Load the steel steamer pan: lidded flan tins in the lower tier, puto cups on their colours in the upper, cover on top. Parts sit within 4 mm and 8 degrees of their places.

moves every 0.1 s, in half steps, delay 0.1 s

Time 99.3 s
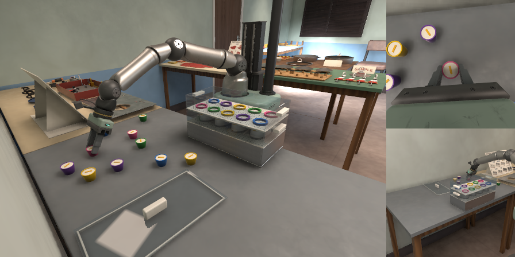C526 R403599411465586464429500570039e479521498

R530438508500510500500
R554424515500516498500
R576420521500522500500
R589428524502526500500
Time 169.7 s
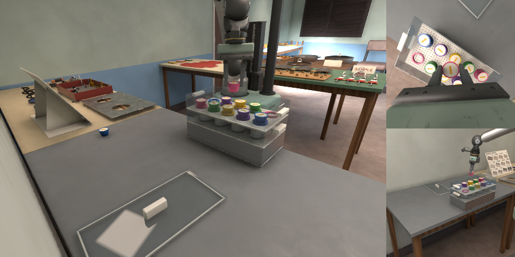C526 R537546417498599486400500510040e535461512

R615532472500486498500
R589552477500488500500e499522447
R558564484500492500500
R527554492
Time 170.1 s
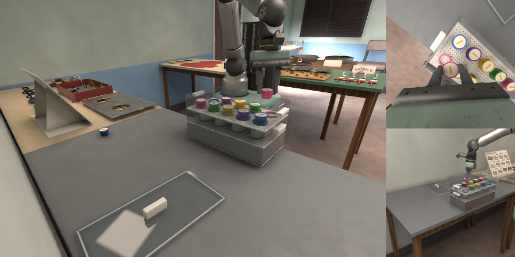C526 R561553412500599486400500499040e537464502

R508538498
R500518502
hold
hold
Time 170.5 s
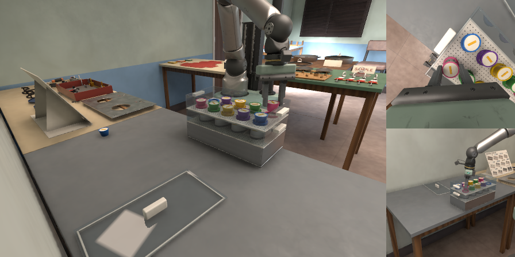C526 R565562411500599486400500498040e537467497

hold
R500506498
R500514498
R500516500
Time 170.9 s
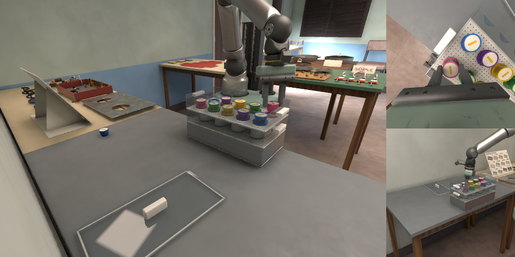C526 R565563411500599486400500498040e537467497

R500514502
R500512500
R500508500
R500504500
